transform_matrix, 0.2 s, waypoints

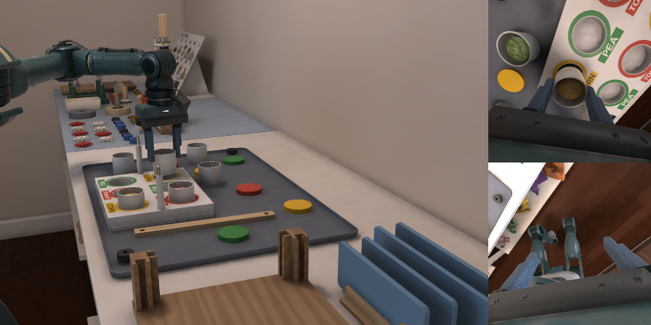R 269 -175 296, -1 0 -100, 0 -100 0, 110. L 325 457 87, 0 0 -100, -70 -71 0, 53. Base. Camera 860 -734 448, -26 92 -29, 96 27 -2
right matrix: 1.000 -0.001 -0.005 0.269 -0.001 -1.000 0.002 -0.175 -0.005 -0.002 -1.000 0.296; gripper: 0.110
left matrix: 0.711 -0.703 -0.004 0.325 -0.703 -0.711 0.000 0.457 -0.003 0.003 -1.000 0.087; gripper: 0.053
base: 0.000 0.000 0.000

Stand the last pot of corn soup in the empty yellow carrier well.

right matrix: 1.000 -0.001 0.000 0.269 -0.001 -1.000 0.000 -0.174 0.000 0.000 -1.000 0.296
left matrix: 0.707 -0.707 0.004 0.323 -0.707 -0.707 -0.009 0.457 0.009 0.004 -1.000 0.074; gripper: 0.050
base: 0.001 0.000 -0.001
